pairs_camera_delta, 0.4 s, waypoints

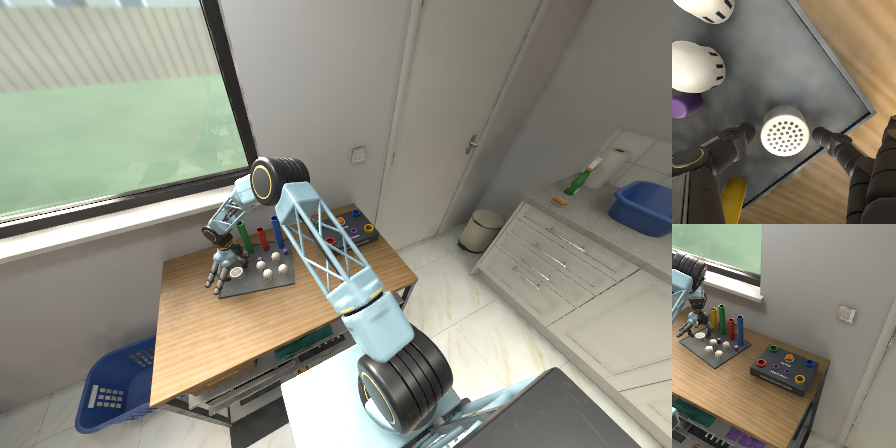R -472 224 1061, -3 74 67, -56 54 -63, 70, tips 0 -47 176, 30 122 159, 0 46 178, -30 122 159. Base. Camera 938, 0 -72 -69

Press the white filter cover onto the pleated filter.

position x=+0 y=+1 z=+1 grip=-13 thumb thumb_x=+0 thumb_y=+7 thumb_z=+0 index index_x=+0 index_y=+2 index_z=-2 middle middle_x=+0 middle_y=-7 middle_z=+0 ring ring_x=+0 ring_y=+2 ring_z=-2 | base forward=+0 left=+0 turn_left=+0.0
